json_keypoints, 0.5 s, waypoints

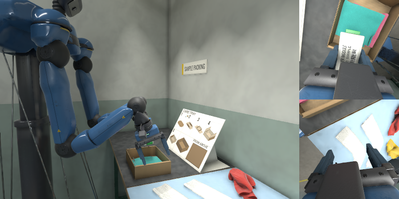R 470 -248 156, 34 0 -94, 94 1 34, 94. L 453 83 122, 10 -23 -97, -93 -37 0, 58. Base. Camera 369 -953 462, 11 99 -10, 99 -11 -1
{"right": {"points": [429.2, -247.7, 269.0, 416.8, -248.3, 136.7, 523.9, -247.4, 175.8]}, "left": {"points": [441.9, 111.3, 238.2, 417.5, 68.9, 122.0, 489.5, 98.0, 122.2]}, "base": [0.0, 0.0, 0.000]}

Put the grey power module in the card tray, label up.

{"right": {"points": [430.9, -248.0, 269.5, 416.7, -248.5, 137.4, 524.3, -246.9, 175.0]}, "left": {"points": [452.8, 33.0, 216.7, 422.3, -4.8, 101.0, 494.5, 9.9, 100.6]}, "base": [0.1, 0.0, 0.000]}
